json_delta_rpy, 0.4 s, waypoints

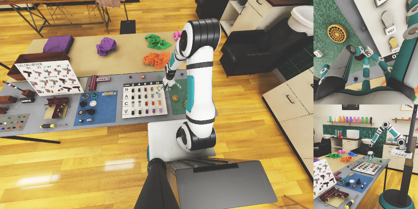R 540 25 880, 1 0 -100, 99 12 1, 23, tips 0 -14 148, 111 -36 130, 12 20 147, -10 17 146, -111 -36 130. Base. Camera 4 181 1688, 42 -4 -90, -10 -100 0

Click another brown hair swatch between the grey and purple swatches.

{"arm": {"position": {"x": -31.2, "y": 97.9, "z": -0.7}, "rotation": {"roll": 0.4, "pitch": 0.1, "yaw": -36.0}, "grip": 0.05, "thumb": {"thumb_x": 0.0, "thumb_y": 25.5, "thumb_z": -16.0}, "index": {"index_x": 0.7, "index_y": -0.3, "index_z": -0.7}, "middle": {"middle_x": -9.3, "middle_y": -19.2, "middle_z": -11.0}, "ring": {"ring_x": 9.3, "ring_y": -17.8, "ring_z": -11.4}, "little": {"little_x": 0.3, "little_y": 0.2, "little_z": 0.0}}, "base": {"forward": 0.0, "left": 0.1, "turn_left": 0.0}}
